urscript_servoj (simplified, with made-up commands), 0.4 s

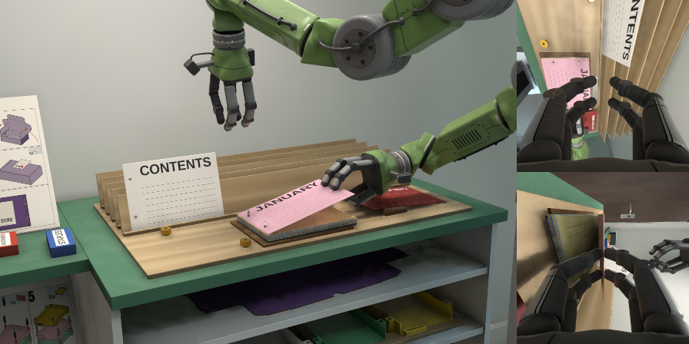R joints -16 -5 29 34 -115 85 35, 396 143 895, -1 99 -16, 0 16 99, 0, tips 18 -7 146, 18 8 146, -18 7 147, -18 -8 146. L joints 26 -27 75 67 143 132 -69, 467 330 1047, 23 -10 -97, 97 3 23, 17, tips 18 17 147, 18 -17 147, -18 -17 147, -18 16 147. Torso joints 846. Base. Camera -649 799 1257, 88 -41 -25, -43 -90 -3
right: servoj([-0.2847, -0.0809, 0.5043, 0.6019, -2.0025, 1.4862, 0.6156])
right: rq_move(255)
right: set_thumb([0.018, -0.007, 0.146])
right: set_index([0.018, 0.008, 0.146])
right: set_middle([-0.018, 0.007, 0.147])
right: set_ring([-0.018, -0.008, 0.146])
left: servoj([0.4492, -0.4749, 1.3059, 1.1725, 2.4953, 2.3123, -1.2075])
left: rq_move(220)
left: set_thumb([0.018, 0.017, 0.147])
left: set_index([0.018, -0.017, 0.147])
left: set_middle([-0.018, -0.017, 0.147])
left: set_ring([-0.018, 0.016, 0.147])
set_torso([0.846])
set_base([0.000, 0.000, 0.0000])

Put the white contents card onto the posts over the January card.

right: servoj([-0.2946, -0.1629, 0.6012, 0.6609, -2.0956, 1.4352, 0.7411])
right: rq_move(218)
right: set_thumb([0.018, -0.016, 0.146])
right: set_index([0.018, 0.017, 0.146])
right: set_middle([-0.018, 0.017, 0.147])
right: set_ring([-0.018, -0.017, 0.146])
left: servoj([0.4788, 0.0073, 1.0982, 0.7348, 2.3980, 2.2541, -1.2546])
left: rq_move(219)
left: set_ring([-0.018, 0.017, 0.147])
set_base([0.000, 0.000, 0.0001])
